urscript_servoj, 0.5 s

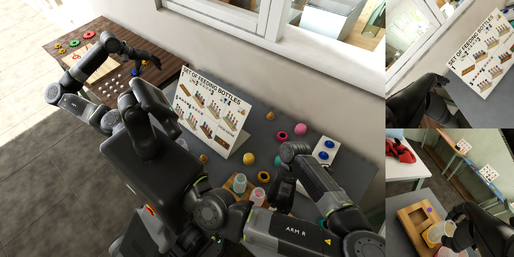R joints 130 72 -133 131 114 -108 -145, 220 -351 159, 0 0 -100, -93 -36 1, 33, tips 14 21 124, 23 68 125, 6 70 125, -10 43 56, -22 42 51. L joints 100 103 -70 118 104 -77 -2, 329 433 293, 0 -1 -100, -94 34 0, 96, tips 15 12 123, 21 -106 124, 4 -106 125, -13 -107 122, -28 -104 102. Torso joints 276. Base. Camera -105 -338 974, 38 45 -81, 67 -74 -10
servoj([2.2713, 1.2481, -2.3298, 2.2867, 1.9926, -1.8854, -2.5345]) # right
rq_move(168) # right
set_thumb([0.014, 0.021, 0.124]) # right
set_index([0.023, 0.068, 0.125]) # right
set_middle([0.006, 0.070, 0.125]) # right
set_ring([-0.010, 0.043, 0.056]) # right
set_little([-0.022, 0.042, 0.051]) # right
servoj([1.7505, 1.8008, -1.2274, 2.0654, 1.8070, -1.3434, -0.0362]) # left
rq_move(0) # left
set_thumb([0.015, 0.012, 0.123]) # left
set_index([0.021, -0.106, 0.124]) # left
set_middle([0.004, -0.106, 0.125]) # left
set_ring([-0.013, -0.107, 0.122]) # left
set_little([-0.028, -0.104, 0.102]) # left
set_torso([0.276])
set_base([0.000, 0.000, 0.0000])

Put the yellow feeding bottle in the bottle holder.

servoj([2.2688, 1.2463, -2.3296, 2.2821, 1.9909, -1.8841, -2.5375]) # right
rq_move(208) # right
set_thumb([0.017, 0.042, 0.119]) # right
set_index([0.022, 0.057, 0.123]) # right
set_middle([0.006, 0.060, 0.121]) # right
set_ring([-0.010, 0.042, 0.056]) # right
set_little([-0.021, 0.042, 0.050]) # right
set_base([0.000, 0.000, 0.0001])
